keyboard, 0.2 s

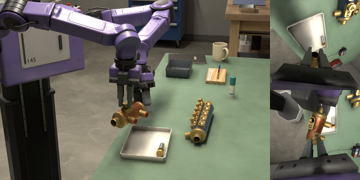R -36 531 1219, -3 100 1, 98 3 -18, 18. L 24 598 1304, 13 89 -43, 73 -38 -57, 24. Camera 1519, 0 37 93, 100 1 0

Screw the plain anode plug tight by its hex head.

R> f1 e6 x18 L> x24
